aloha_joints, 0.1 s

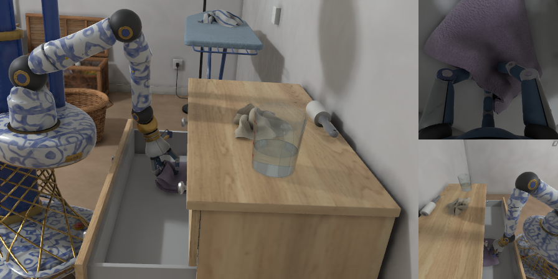R joints -42 55 20 123 46 -27 21, 300 368 22, 27 25 -93, 93 -31 18, 36, tips 0 -25 146, 24 14 147, -21 12 145. Torso joints 322. Camera 1305 -569 781, -60 69 -41, 73 68 7
[-0.733, 0.966, 0.345, 2.148, 0.795, -0.464, 0.365, 0.25, 0.000, -0.025, 0.146, 0.024, 0.014, 0.147, -0.021, 0.012, 0.145, 0.322]

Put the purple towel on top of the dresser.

[-0.686, 1.011, 0.396, 2.177, 0.675, -0.607, 0.444, 0.20, 0.000, -0.021, 0.147, 0.019, 0.011, 0.147, -0.020, 0.011, 0.146, 0.322]
